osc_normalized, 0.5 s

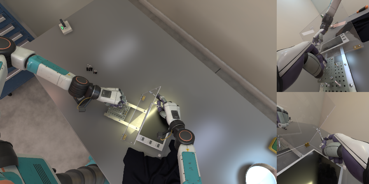R 545 -20 47, -10 57 -82, 70 63 35, 0, tips 33 78 94, 29 110 116, 5 29 74, -8 26 68, -19 29 65. L 410 99 71, 17 -30 -94, -66 67 -34, 0, tips 21 -44 80, 19 -43 117, 6 -36 87, -9 -31 78, -20 -32 71. Camera 362 -181 886, 18 32 -93, 76 -64 -8

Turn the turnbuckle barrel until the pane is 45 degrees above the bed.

[-0.035, -0.031, 0.016, 0.000, 0.000, 0.000, 1.00, 0.000, 0.000, 0.000, 0.005, 0.008, -0.005, 0.000, 0.000, 0.000, 0.000, 0.000, 0.000, 0.000, 0.000, 0.000, 0.000, 0.000, 0.000, 0.000, 0.000, 0.000, 1.00, 0.000, 0.000, 0.000, 0.000, 0.000, 0.000, 0.000, 0.000, 0.000, 0.000, 0.000, 0.000, 0.000, 0.000, 0.000]
